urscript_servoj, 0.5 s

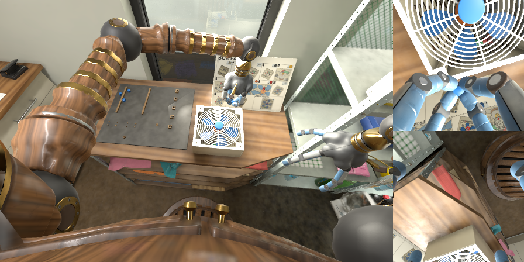R joints -69 -55 90 144 73 -109 -75, 366 -420 212, 9 15 -99, -25 96 12, 195, tips 0 -110 179, 109 0 179, 0 109 179, -109 0 179. L joints 8 87 -101 85 88 -79 14, 659 -126 175, 0 0 -100, -44 90 0, 11, tips 0 15 177, 15 0 177, 0 -16 177, -16 0 177. Torso joints 415. Base. Head 6 60. Camera 102 3 822, 49 5 -87, 10 -100 0
servoj([-1.2087, -0.9626, 1.5682, 2.5134, 1.2712, -1.9016, -1.3025]) # right
rq_move(0) # right
set_thumb([0.000, -0.110, 0.179]) # right
set_index([0.109, 0.000, 0.179]) # right
set_middle([0.000, 0.109, 0.179]) # right
set_ring([-0.109, 0.000, 0.179]) # right
servoj([0.1383, 1.5240, -1.7681, 1.4837, 1.5418, -1.3705, 0.2399]) # left
rq_move(240) # left
set_thumb([0.000, 0.015, 0.177]) # left
set_index([0.015, 0.000, 0.177]) # left
set_middle([0.000, -0.016, 0.177]) # left
set_ring([-0.016, 0.000, 0.177]) # left
set_torso([0.415])
set_base([0.000, 0.000, 0.0000])
set_head([0.0979, 1.0503])

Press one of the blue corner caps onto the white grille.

servoj([-1.2118, -0.9636, 1.5734, 2.5163, 1.2760, -1.9035, -1.2976]) # right
servoj([0.0360, 1.4996, -1.7728, 1.3769, 1.5343, -1.3509, 0.1991]) # left
rq_move(255) # left
set_thumb([0.000, -0.003, 0.165]) # left
set_index([-0.012, 0.000, 0.160]) # left
set_middle([0.000, 0.011, 0.159]) # left
set_ring([0.010, 0.001, 0.161]) # left
set_torso([0.413])
set_base([0.000, 0.000, -0.0003])
set_head([0.0957, 1.0504])
